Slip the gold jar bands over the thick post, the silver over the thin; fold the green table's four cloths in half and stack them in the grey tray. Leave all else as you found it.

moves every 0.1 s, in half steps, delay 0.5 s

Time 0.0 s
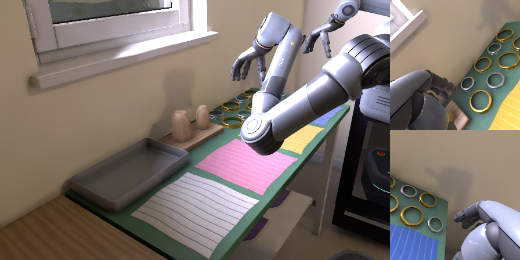C526 R627579599500600501447499585096t517487622i529606624m506607625r482607621e725545555 L545587526500600500553500415096t517513622i529394623m506393625r482393621e538596438

hold
B500500503
B500500509
B500500520
R497500499 L499500498 B500500530
B500500540
L496500498 B500500547
B500500554
R499498498 B500500560
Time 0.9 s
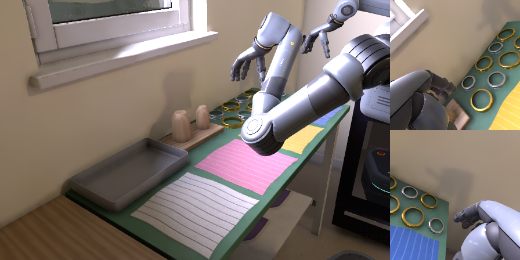C526 R624579599499600501446499584096t517487622i529606624m506607625r482607621e724545555 L544587525500600500554500416096t517513622i529394623m506393625r482393621e538596437

L501500497 B500500567
R499500498 B500500572
R498500497 B500500575
B500500578
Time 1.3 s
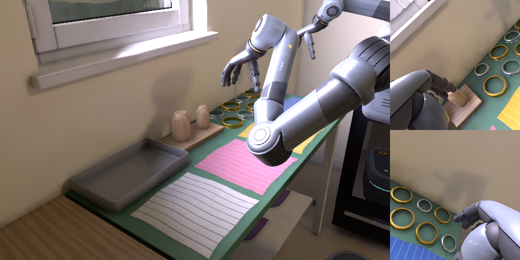C526 R605579594499600500435499576096t517487622i529606624m506607625r482607621e711545563 L534587510500600500565500424096t517513622i529394623m506393625r482393621e540596425

B500500580
R500500500 B500500581
B500500580
B500500578
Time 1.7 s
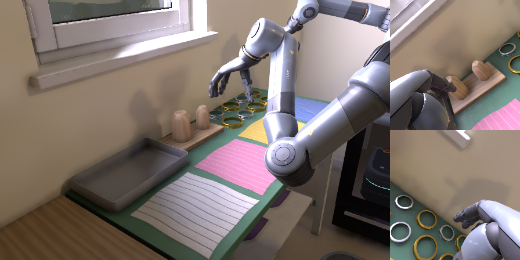C526 R575579581499600500421499561096t517487622i529606624m506607625r482607621e687545573 L523587485500600500579500439096t517513622i529394623m506393625r482393621e546596403

B500500575
B500500571
L500500500 B500500565
B500500559
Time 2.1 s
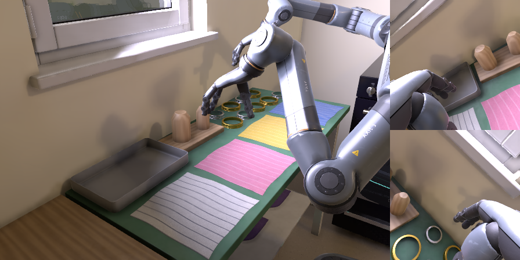C526 R544579559499600500408499540096t517487622i529606624m506607625r482607621e655545578 L518587452500600500592500460096t517513622i529394623m506393625r482393621e560596379

B500500551
B500500543
R502500503 B500500535
L501500502 B500500526
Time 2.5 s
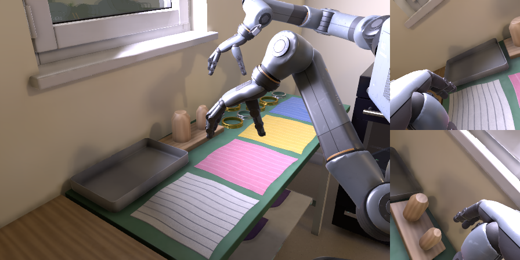C526 R522579532499600500402499519096t517487622i529606623m506607625r482607621e624545575 L520587422500600500598500481096t517513622i529394623m506393625r482393621e578596360

B500500517
R502500503 L500498504 B500500508
hold
L499500503
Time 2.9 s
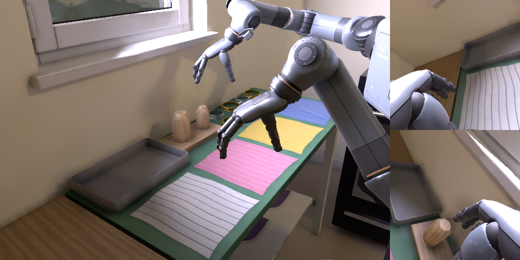C526 R510579511499600500400499504096t517487622i529606623m506607625r482607621e604545569 L525587403500600500600500496096t517513622i529394623m506393625r482393621e593596349

hold
hold
hold
B501500498
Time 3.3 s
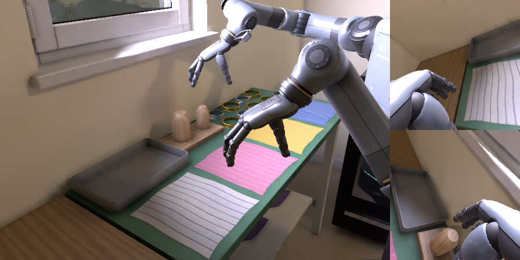C526 R508579506499600500400499499096t517487622i529606623m506607625r482607621e597545566 L527587398500600500600500501096t517513622i529394623m506393625r482393621e598596346

B503500490
B507500477
R499502503 B511500462
R499502505 L498500504 B515499450
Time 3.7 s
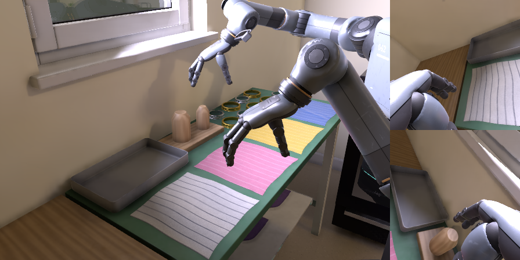C526 R508579506499600500400499499096t517487622i529606623m506607625r482607621e597545566 L527587398500600500600500501096t517513622i529394623m506393625r482393621e598596346

L499500505 B518499441
L499500505 B520499435
R501500502 B522499430
B523498426
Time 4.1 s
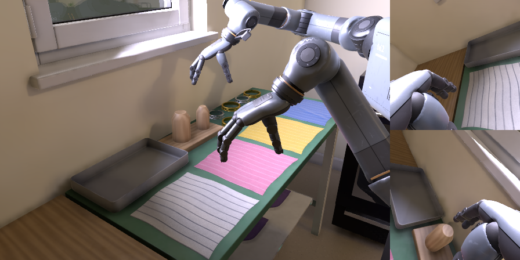C526 R509579512499600500400499504096t517487622i529606623m506607625r482607621e600545568 L523587403500600500600500496096t517513622i529394623m506393625r482393621e594596348

B523498426
B522498429
B521499435
B518499443
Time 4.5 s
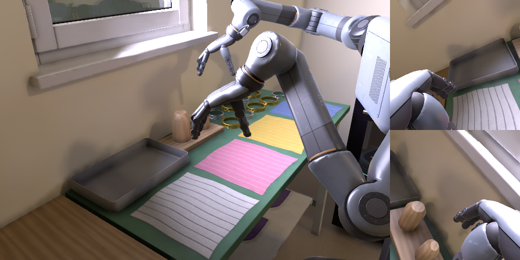C526 R515579538499600500403499522096t517487622i529606623m506607625r482607621e614545576 L509587429500600500597500478096t517513622i529394623m506393625r482393621e570596360

B515499452
B512499462
R501498497 L501500497 B508500477
R498498497 B503500490
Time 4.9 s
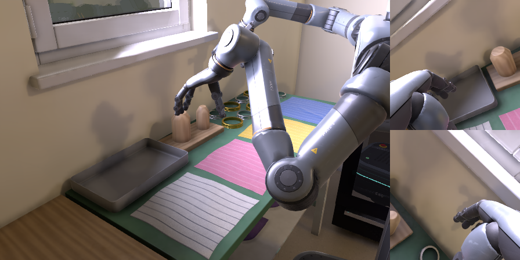C526 R530579568499600500410499544096t517487622i529606623m506607625r482607621e634545582 L498587463500600500590500456096t517513622i529394623m506393625r482393621e542596382

R497498495 L500498493
L500498493
hold
hold
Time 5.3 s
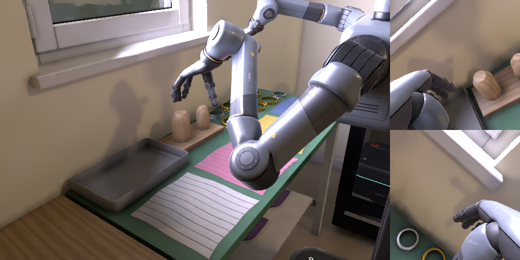C526 R541579584499600500417499556096t517487622i529606623m506607625r482607621e649545583 L496587484500600500583500445096t517513622i529394623m506393625r482393621e527596400

hold
hold
Rr501485501
Rr504457493
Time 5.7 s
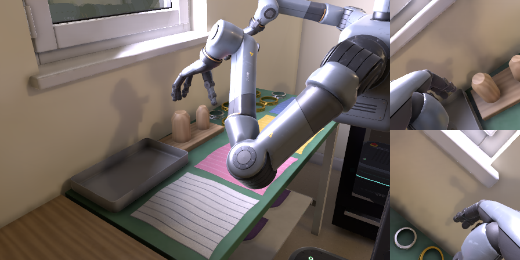C526 R542579584499600501417499556096t517487622i529606623m506607625r482607621e650545583 L496587484500600500583500444096t517513622i529394623m506393625r482393621e525596401

Rr505438466
Rr503451449
Rr501477457
hold
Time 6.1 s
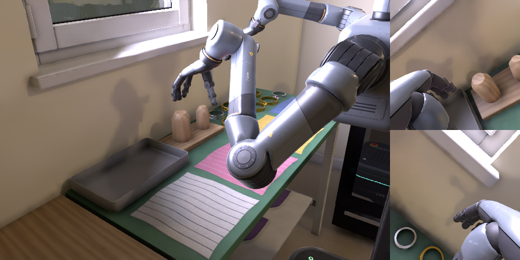C526 R542579584499600500417499556096t517487622i529606623m506607625r482606621e650545583 L496587484500600500583500444096t517513622i529394623m506393625r482393621e525596401

Rr500499493
Rr500500496
R500506496500502500500 L498500492500504500500
R497516490500504500500 L494500483500510500500
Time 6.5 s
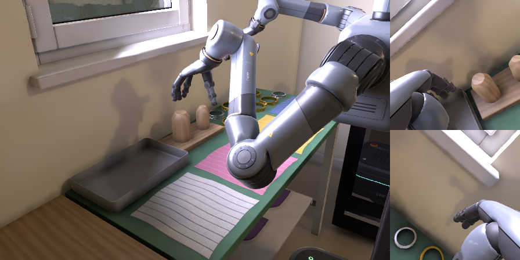C526 R542579584499600500417499556096t517487622i529606623m506607625r487541581e650545583 L496587485500600500583500444096t517513622i529394623m506393625r482393621e525596401

R493528481500506500500 L489498469500516500500
R493538474500510500500 L484498458500522500500
R491546470500512500500 L481500449500526500500
R491554466500514500500 L478500443500530500500
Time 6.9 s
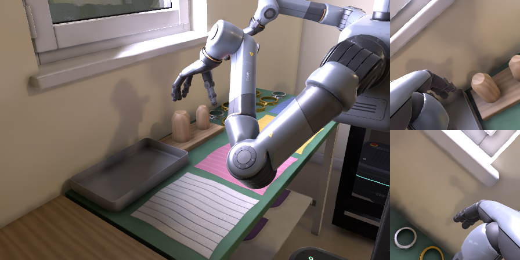C526 R542579584499600500417499557096t517487622i529606623m506607625r487540568e650545583 L496587484500600500582500443096t517513622i529394623m506393625r482393621e525596401

R490558464500514500500 L476500440500534500500
R489558462502514499500 L476500437500534500500
R489558462502514499500 L476500437500534500500
R489558462500514500500 L476500437500534500500
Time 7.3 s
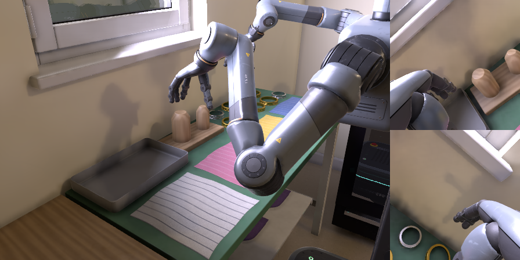C526 R540586580499600500421499561096t517487622i529606623m506607625r487540567e648547584 L493587477500600500574500432096t517513622i529394623m506393625r482393621e528597395

R489560462500514500500 L476500437500534500500
R489558462500514500500 L476500437500534500500e506478464
R490558464500514500500 L477500439500532500500e504468456
R490556464500514500500 L477500439500532500500e502462457
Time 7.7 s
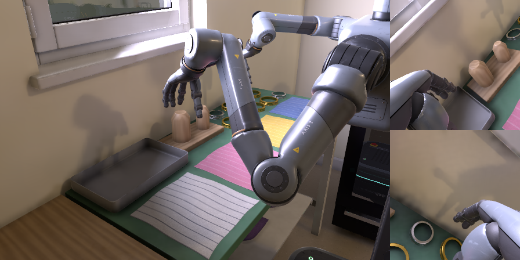C526 R538599572500600500428500570096t517487622i529606623m506607625r487540567e642553584 L488587463500600500554500416096t517513622i529394623m506393625r482393621e535598387

R490550468500512500500 L480500447499528498500e498466469
R493542474500510500500 L483500456499524498500e497470476
R495534480500508500500 L487498466498518501500e498474478
R496524486500506500500 L490498476498512501500e499478482
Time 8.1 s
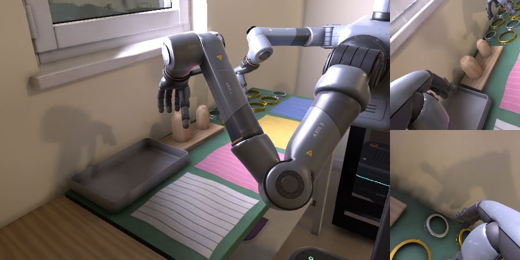C526 R535612564500600500437500577096t517487622i529606623m506607625r487540567e634561583 L483587450500600500530501405096t517513622i529394623m506393625r482393621e538596381

R498512492 L496500486500508500500e499488491
Le501496497
hold
hold
